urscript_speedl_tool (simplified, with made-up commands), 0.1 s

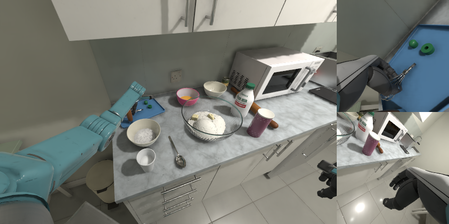R 430 394 143, 0 100 0, 76 0 65, 38, tips 15 20 124, 21 73 125, 4 73 125. L -224 531 623, -16 98 -10, 52 0 -85, 23, tips 15 -25 125, 21 -62 126, 4 -64 126. Base. Head 24 41. Camera 558, 0 65 76, 100 0 0

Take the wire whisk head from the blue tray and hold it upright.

right: speedl(in_tool([0.000, 0.000, 0.000, 0.00, 0.00, 0.00]), a=5)
right: rq_move(153)
right: set_thumb([0.000, 0.000, 0.000])
right: set_index([0.000, 0.000, 0.000])
right: set_middle([0.000, 0.000, 0.000])
left: speedl(in_tool([0.000, 0.000, 0.000, 0.00, 0.00, 0.00]), a=5)
left: rq_move(234)
left: set_thumb([0.010, -0.008, 0.002])
left: set_index([0.000, 0.000, 0.000])
left: set_middle([0.000, 0.000, 0.000])
set_base([0.000, 0.000, 0.00])
set_head([0.00, 0.00])
